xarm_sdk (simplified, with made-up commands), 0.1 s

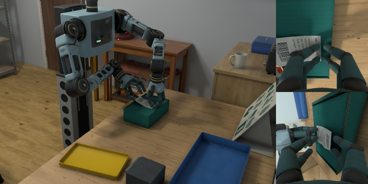R 372 -20 118, 83 -5 -56, -56 3 -83, 50, tips 18 -33 131, 19 33 131, -19 33 131, -19 -33 131. L 477 -26 90, 0 0 -100, 100 -6 0, 7, tips 19 11 131, 19 -12 131, -19 -12 131, -19 11 131. Base. Camera 1060 -1290 798, -44 80 -42, 87 49 3
right.set_servo_cartesian([371.5, -19.7, 118.0, -124.0, -0.1, -93.4])
right.set_gripper_position(382)
right.move_thumb(18.3, -33.2, 131.1)
right.move_index(18.6, 33.2, 131.1)
right.move_middle(-18.6, 32.9, 131.3)
right.move_ring(-18.6, -33.0, 130.9)
left.set_servo_cartesian([476.6, -26.0, 90.3, -179.9, 0.1, 86.7])
left.set_gripper_position(53)
left.move_thumb(18.6, 10.8, 130.8)
left.move_index(18.6, -12.4, 131.1)
left.move_middle(-18.6, -12.1, 130.8)
left.move_ring(-18.6, 11.0, 130.8)
base.move(0.0, 0.0, 0.0)

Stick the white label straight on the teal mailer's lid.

right.set_servo_cartesian([371.0, -19.9, 117.7, -124.2, -0.1, -93.4])
right.set_gripper_position(384)
right.move_thumb(18.3, -33.4, 131.1)
right.move_index(18.6, 33.3, 131.1)
right.move_middle(-18.6, 33.9, 131.2)
right.move_ring(-18.6, -33.0, 131.2)
left.set_servo_cartesian([477.8, -25.6, 86.1, -179.8, 0.2, 86.7])
left.set_gripper_position(90)
left.move_thumb(18.6, 15.7, 132.3)
left.move_index(18.6, -11.6, 130.8)
left.move_middle(-18.6, -12.4, 130.9)
left.move_ring(-18.6, 14.5, 131.8)
base.move(-0.2, 0.0, 0.0)
